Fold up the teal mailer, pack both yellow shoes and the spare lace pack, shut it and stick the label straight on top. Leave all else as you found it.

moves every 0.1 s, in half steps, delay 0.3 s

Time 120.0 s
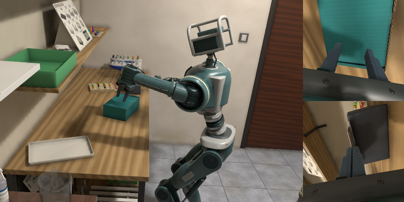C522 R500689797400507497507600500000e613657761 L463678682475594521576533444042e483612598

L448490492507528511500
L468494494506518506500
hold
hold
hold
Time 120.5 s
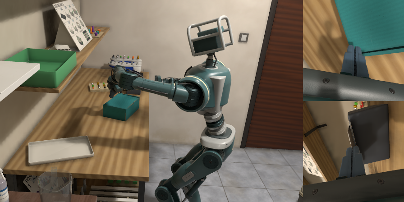C522 R500688797400507497507600501000e613657761 L448675679474590535554544428000e482616589

R502482500
R504462500
R508440501
R506426494
R498422476500502500500
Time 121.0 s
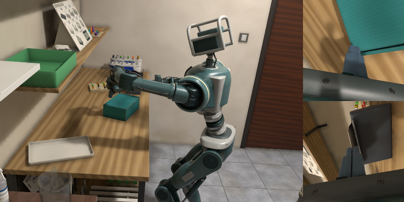C522 R500686797400507497507600501000e614656761 L448675679474590536553544428000e481616588

R490430453500504500500
R483458429500506498500
R479486410500508498500
R475500402500510500500
R475504402498510500500
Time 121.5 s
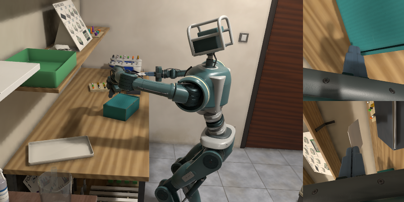C522 R499667790400507499507600500000e621646763 L448675679474590536553544428000e481616588

R479506404500508500500
R479504404500508500500e481590460
R477502404500510498500e469588456 Le502494502
R475500406500510498500e458586447
R475502404500510500500e452582440
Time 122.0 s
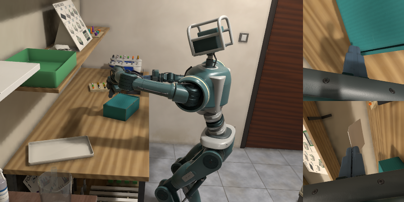C522 R492667762401508508508600499000e623661757 L448675679474590536553544428000e481616588

R477506402500510500500e447576434
R477504404500510498500e444570425
R475502404500510498500e440564419
R475502404498510500500e440556413
R475504402498510500500e443548407
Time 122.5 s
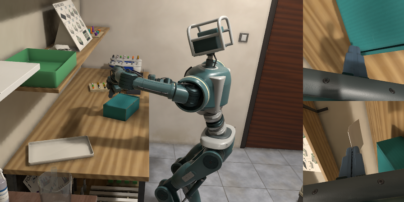C522 R486668735402509518509600498000e611685742 L448675679474590536553544428000e482615588

R477504402500510498500e445538404
R477504404500510498500e449528402
R475504404500510500500e455520402
R477506410500508500500e461512409
R486502445e478504446
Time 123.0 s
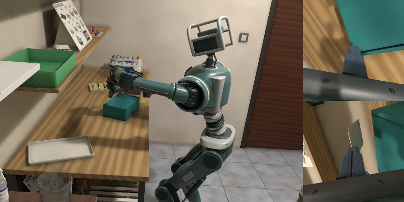C522 R479669708404510527510599497000e595699717 L448675679474590536553544428000e482615588

R497500484500502500500e493500483
hold
hold
hold
R500500500
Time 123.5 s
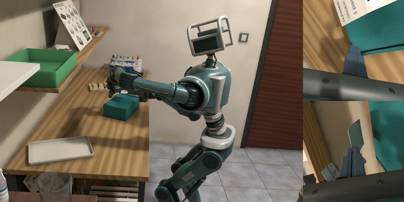C522 R475669693406510533509599497000e587702699 L448675679474590536553544428000e482615588

R500510500500500498500
R502526500498500494500
R504534498496500494500 L508506521
R504532498498500494500 L525516560
R504528500498500494500 L536524585
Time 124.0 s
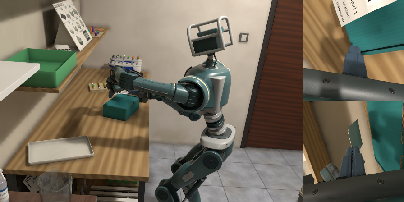C522 R475671693406511532511599497000e587702699 L448675679474590536553544428000e482615588

R506526500496500494500 L537528587
R506522496496498494500 L529530564e513512565
R504520496498498494500 L514528533
R502516498498500496500e502500506 L503528510
L500528500
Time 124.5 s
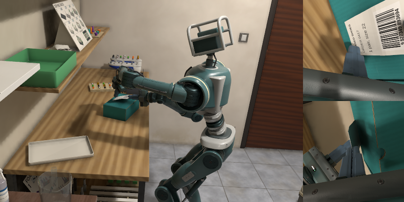C522 R477679692407518532517598494000e591703697 L456680697474590535553544428000e483619603

R500500500500500498500 L500520500
hold
hold
R502496500500500502514
R502494500
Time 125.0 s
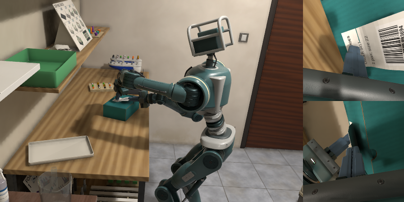C522 R477682692408521532520598494000e591703698 L456685700474589536553545428000e484621608

R502492498
R504494498
R518494495
R535494495498500498536
R543490515498498496500
